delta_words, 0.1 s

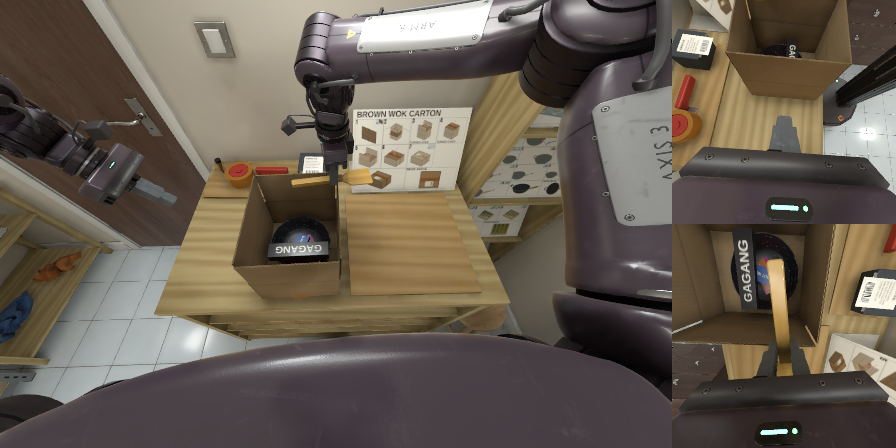R -7 406 415, 0 100 0, -16 0 99, 17. L -372 386 323, 58 82 2, 3 0 -100, 0. Base. Head -6 56. Camera 1491, 0 83 56, 100 0 0

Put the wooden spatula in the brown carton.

R left 49 down 1 near 17 cw 4 close 17 L right 0 tipaway 0 open 1 B500500500 E499500
